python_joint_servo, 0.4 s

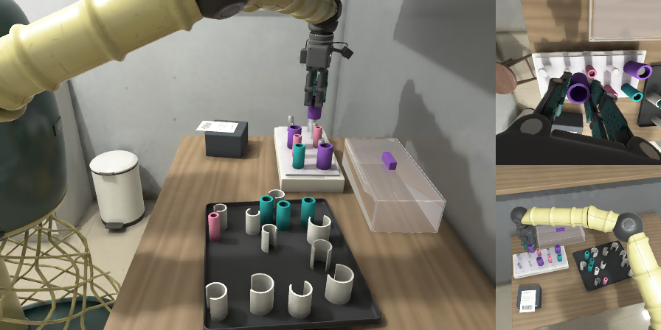R joints 115 8 62 71 122 78 -98, 851 104 187, -1 0 -100, -48 -88 0, 35. Torso joints 555. Base. Camera 488 -894 526, 15 87 -47, 99 -17 0
arm.servo_j([2.002, 0.133, 1.089, 1.240, 2.134, 1.358, -1.710])
arm.gripper.move(0.035)
torso.move(0.555)
base.move(0.000, 0.000, 0.000)

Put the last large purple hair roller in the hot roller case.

arm.servo_j([1.940, -0.023, 1.108, 1.030, 2.142, 1.391, -1.734])
arm.gripper.move(0.025)
